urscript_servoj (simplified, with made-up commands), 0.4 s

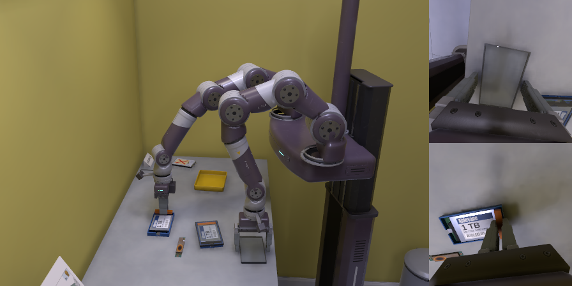R joints -12 71 24 49 0 35 -156, 542 -91 852, 0 0 -100, -21 -98 0, 12. L joints -10 49 50 104 1 -22 -90, 258 157 835, 0 1 -100, 99 -15 0, 94. Torso joints 854. Base. Camera 570 1360 1736, -14 -91 -39, -99 15 1
right: servoj([-0.2024, 1.2423, 0.4261, 0.8606, -0.0075, 0.6081, -2.7230])
right: rq_move(222)
left: servoj([-0.1664, 0.8553, 0.8739, 1.8067, 0.0131, -0.3923, -1.5645])
left: rq_move(1)
set_torso([0.854])
set_base([0.000, 0.000, 0.0000])

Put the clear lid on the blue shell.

right: servoj([-0.2028, 1.2275, 0.4991, 0.7802, -0.0082, 0.6292, -2.7222])
right: rq_move(230)
left: servoj([-0.1665, 0.8513, 0.8595, 1.8274, 0.0131, -0.3955, -1.5644])
left: rq_move(0)
set_torso([0.851])
set_base([0.000, 0.000, 0.0006])
